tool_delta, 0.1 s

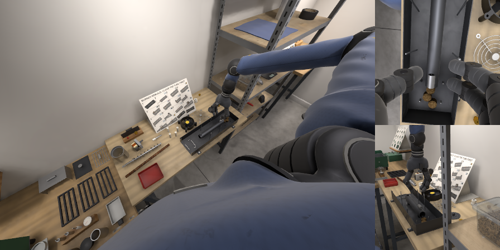R 230 728 600, -7 99 -9, -63 3 78, 37, tips 0 -34 176, 15 26 178, -15 26 178. Base. Head -24 55. Camera 1725, 0 82 57, 100 0 0

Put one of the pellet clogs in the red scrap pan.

R444490487496502520492t500508499i500497499m500496499 B500500500
